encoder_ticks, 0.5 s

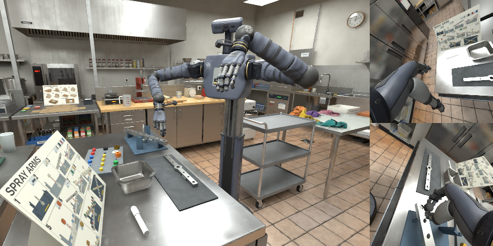R joints 60 73 -93 121 56 -32 14, 417 -231 1017, 0 -1 -100, 70 72 0, 20, tips 15 28 124, 23 64 126, 6 62 125, -10 43 56, -22 42 51. L joints 80 49 -52 108 62 -97 47, 563 237 1327, 0 0 -100, -100 0 0, 96, tips 15 12 123, 21 -106 124, 4 -106 125, -13 -107 122, -28 -104 102. Torso joints 891. Base. Camera 1281 565 1392, -78 -57 -26, -59 81 1
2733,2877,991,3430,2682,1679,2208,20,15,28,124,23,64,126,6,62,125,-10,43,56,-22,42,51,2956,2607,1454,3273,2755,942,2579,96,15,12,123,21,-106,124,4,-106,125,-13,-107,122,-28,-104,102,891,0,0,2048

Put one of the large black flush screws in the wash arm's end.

2714,2858,993,3420,2646,1683,2235,5,17,47,119,22,53,122,6,56,123,-11,42,56,-21,41,52,2956,2607,1454,3272,2755,942,2579,96,15,12,123,21,-106,124,4,-106,125,-13,-107,122,-28,-104,102,891,0,0,2048
